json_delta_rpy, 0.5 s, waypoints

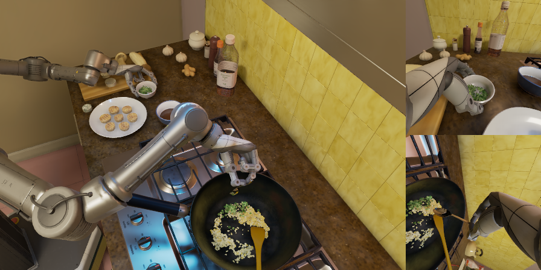R 636 -736 1143, -18 -76 -62, 98 -15 -10, 0, tips 18 40 122, 20 56 124, 7 48 71, -11 45 64. L 714 -30 942, 16 -63 -76, -99 -10 -12, 76, tips 11 -5 134, 26 -100 135, 6 -94 135, -11 -47 60. Camera 285 -993 1814, 40 52 -76, 79 -61 1

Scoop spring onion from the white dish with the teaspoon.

{"right": {"position": {"x": 12.6, "y": 38.1, "z": 12.3}, "rotation": {"roll": 1.4, "pitch": 0.8, "yaw": 4.8}, "thumb": {"thumb_x": 0.0, "thumb_y": 5.3, "thumb_z": -1.9}, "index": {"index_x": 1.0, "index_y": -6.0, "index_z": -3.0}, "middle": {"middle_x": -0.1, "middle_y": 0.1, "middle_z": 0.4}, "ring": {"ring_x": 0.0, "ring_y": 0.0, "ring_z": 0.4}}, "left": {"position": {"x": -0.1, "y": -0.1, "z": 0.3}, "grip": 0.58, "thumb": {"thumb_x": -1.0, "thumb_y": -15.0, "thumb_z": 0.0}, "index": {"index_x": -0.6, "index_y": 6.3, "index_z": 0.7}, "middle": {"middle_x": -0.7, "middle_y": 8.0, "middle_z": -0.9}, "ring": {"ring_x": 0.0, "ring_y": 0.7, "ring_z": 0.3}}}
